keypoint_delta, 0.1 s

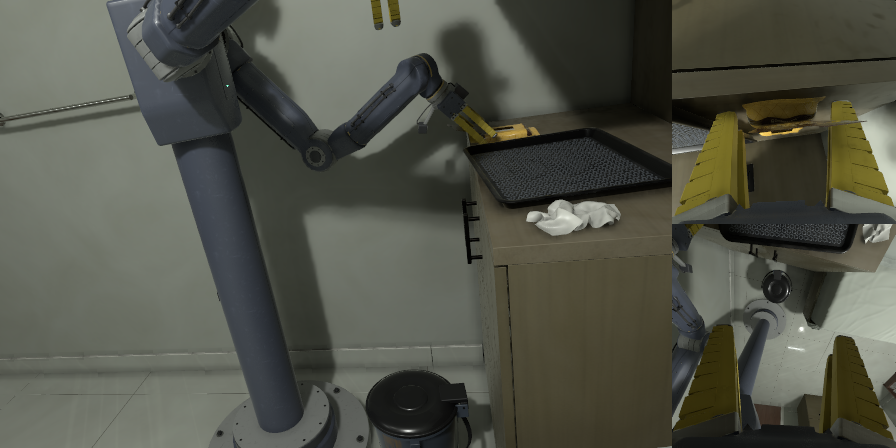R 93 24 987, 0 100 0, -9 0 -100, 110. L 332 330 1266, 66 75 3, 3 -7 100, 105. Camera 1252, -7 37 92, 98 18 0

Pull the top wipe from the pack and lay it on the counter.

R500500500 L499493501501500494499500503
